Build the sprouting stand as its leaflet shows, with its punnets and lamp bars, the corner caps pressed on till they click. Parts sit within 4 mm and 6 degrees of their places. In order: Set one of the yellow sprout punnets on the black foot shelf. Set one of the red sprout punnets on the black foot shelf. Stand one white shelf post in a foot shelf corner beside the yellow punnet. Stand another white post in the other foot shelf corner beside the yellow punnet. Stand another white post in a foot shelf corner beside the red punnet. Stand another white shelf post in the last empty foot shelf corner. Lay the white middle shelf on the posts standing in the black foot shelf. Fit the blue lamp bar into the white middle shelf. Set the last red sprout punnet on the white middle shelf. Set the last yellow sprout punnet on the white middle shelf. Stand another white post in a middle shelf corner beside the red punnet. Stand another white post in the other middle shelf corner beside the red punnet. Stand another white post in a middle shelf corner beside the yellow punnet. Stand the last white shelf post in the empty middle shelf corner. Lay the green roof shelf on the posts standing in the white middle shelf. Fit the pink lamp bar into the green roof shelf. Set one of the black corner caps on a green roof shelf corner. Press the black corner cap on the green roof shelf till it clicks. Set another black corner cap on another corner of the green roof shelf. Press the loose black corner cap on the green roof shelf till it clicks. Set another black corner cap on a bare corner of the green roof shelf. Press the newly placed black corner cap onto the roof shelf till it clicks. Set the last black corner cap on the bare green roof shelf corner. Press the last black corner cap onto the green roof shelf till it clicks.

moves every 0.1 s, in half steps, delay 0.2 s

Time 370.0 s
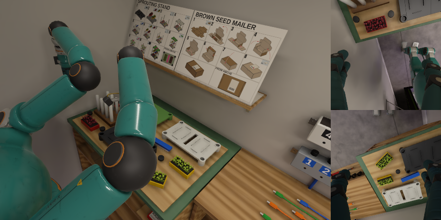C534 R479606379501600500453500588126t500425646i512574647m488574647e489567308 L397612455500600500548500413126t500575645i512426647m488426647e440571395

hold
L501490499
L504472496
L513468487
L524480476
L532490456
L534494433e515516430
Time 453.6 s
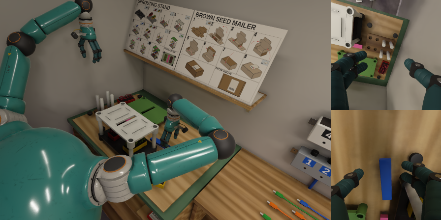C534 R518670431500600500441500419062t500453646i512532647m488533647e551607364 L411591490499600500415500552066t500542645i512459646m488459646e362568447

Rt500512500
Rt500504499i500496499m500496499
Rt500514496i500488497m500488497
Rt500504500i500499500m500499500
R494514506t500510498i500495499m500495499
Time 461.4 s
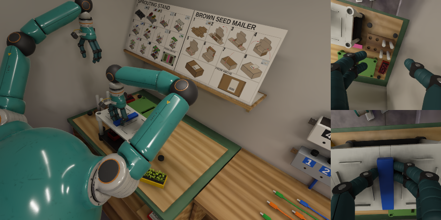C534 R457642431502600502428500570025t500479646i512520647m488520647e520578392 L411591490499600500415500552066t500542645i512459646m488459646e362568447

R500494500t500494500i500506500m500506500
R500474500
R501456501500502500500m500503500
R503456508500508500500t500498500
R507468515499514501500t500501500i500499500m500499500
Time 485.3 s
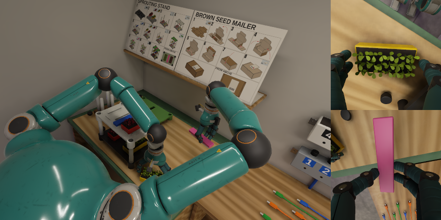C534 R552641409500600500580500560023t500480645i512520646m488520647e556581335 L501680388501600499405501530116t500567645i512433647m488433647e447592430

Lt500498500i500504500m500505500
Lt500497500i500504500m500504500
Lt500497500i500504500m500505500
Lt500502500i500504500m500499500
Lt500499501i500501500m500501500
L500496500t500494502i500502501m500503501
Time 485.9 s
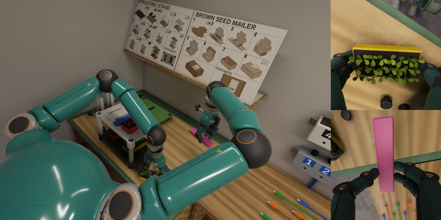C534 R552641409500600500580500560023t500480645i512520646m488520647e556581335 L501681388501600499405501530107t500564645i512439647m488440647e447592430

L500476500t500489502i500504501m500507501
L500450500i500506501m500507501
L499422501500498500500t500491501i500508501m500509501e477454497
L497404503t500491501
L493396504500496500500
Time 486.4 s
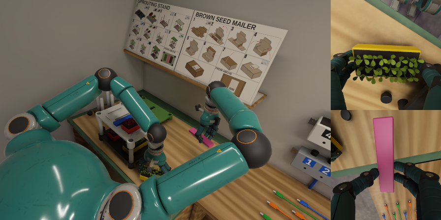C534 R552641409500600500580500560023t500480645i512520646m488520647e556581335 L501674388501600499404501530106t500562646i512439647m488439647e445587430

L490396507500494500500
L486396512501492501500e462450496
L478398517501490501500e456450496
L466406523500484500500
L455412532500478500500e444476523
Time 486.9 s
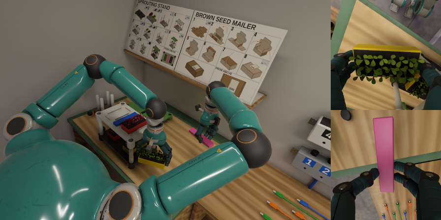C534 R552641409500600499580500560023t500480645i512520646m488520647e556581335 L498646390501600499403501525105t500563646i512440647m488440647e435573429

L444432540501474501500e437486533
L433452549500468503500e430496541
L429468556499464501500e424506544
L432478559500464500500
L437484565501464501500
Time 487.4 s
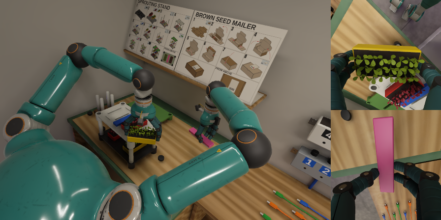C534 R552641409500600500580500560023t500480645i512520646m488520647e556581335 L483627400501600499400501501105t500563646i512440647m488440647e416570438

L443482567501464501500
L449482570500464503500
L452482573501462501500
L456484577501464501500e436504508
L459482580500464500500e439504505
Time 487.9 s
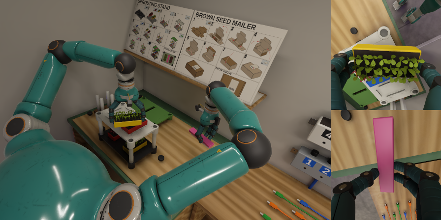C534 R552641409500600500580500560023t500480645i512520646m488520647e556581335 L467622418501600499406501467105t500563646i512440647m488440647e396572445

L463480581500464500500
L464484583501464501500
L471498578501468501500
L476516571500470500500
L482544553500478500500
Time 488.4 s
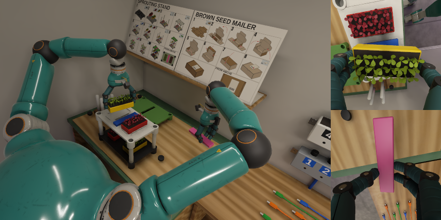C534 R552641409500600500580500560023t500480645i512520646m488520647e556581335 L456618440501600499422500438105t500563646i512440647m488440647e383575446

L488568533501486501500e482522510
L493568516
L497552506
L500528500
hold
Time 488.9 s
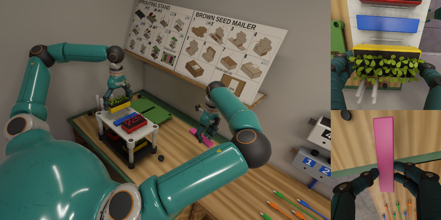C534 R552641409500600500580500560023t500480645i512520646m488520647e556581335 L452632450500600500432500427105t500563646i512440647m488440647e378580449

hold
hold
L500504500500500497500
L500510500499500496500
Rt500515494i500489497 L499518499
L500522500
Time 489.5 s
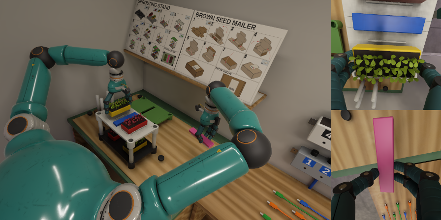C534 R552641409500600500580500560023t500480645i512520646m488520647e556581335 L452635450501600500432501427105t500563646i512440647m488440647e377582449

L500520500
L500514500
hold
L500502500
hold
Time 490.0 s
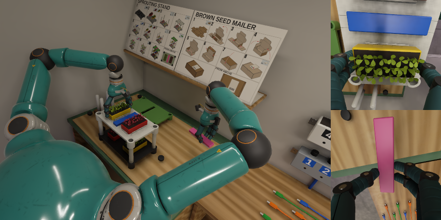C534 R552641409500600500580500560023t500480645i512521647m488521647e556581335 L452640450502600499432501427105t500563646i512440647m488440647e377583450

hold
Lt500496501i500504501m500504501
L500498500t500499500i500500501m500500501
Lt500502500i500498500m500498500
Lt500503500i500497500m500497500
Lt500504500i500496500m500497500
L500496500t500506500i500494500m500493500
L500474500
L499450501i500497500
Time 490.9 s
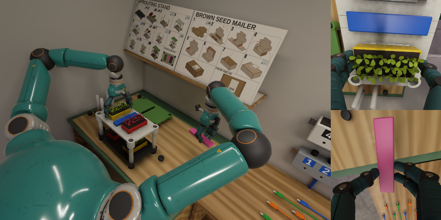C534 R552641409500600500580500560023t500480645i512521647m488521647e556581335 L452639450502600499432501427116t500568646i512434647m488435647e377583450

L495440514e497480489
L488446533t500493500i500503500m500504500e496484490
L478474560t500486500i500511500m500512500e487500499
L470506580
L466526592t500491500i500510500m500511500
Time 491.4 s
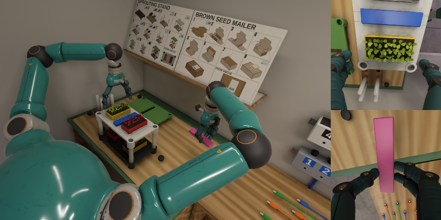C534 R552641409500600500580500560023t500480645i512521647m488521647e556581335 L449627457502600499432501427112t500565646i512435647m488435647e376580448

L466532595501500501500t500496500i500510500m500511500
L466534598t500496500i500510500m500511500
L465534597501498501500t500496500i500510500m500511500
L465534597t500493500i500510500m500511500e503518508
L465534597t500492500i500511500m500511500e510518510
